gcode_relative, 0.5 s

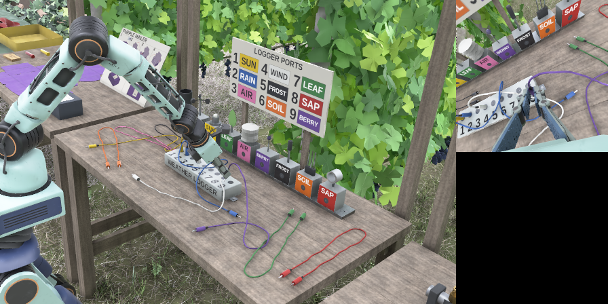R 584 -221 113, 59 3 -81, -16 -97 -16, 11. Base. Camera -388 -1300 922, 60 66 -45, 75 -66 5

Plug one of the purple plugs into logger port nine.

G91 G1 X28.8 Y18.0 Z-12.0 A-9.5 B-6.5 C7.9 S0.0
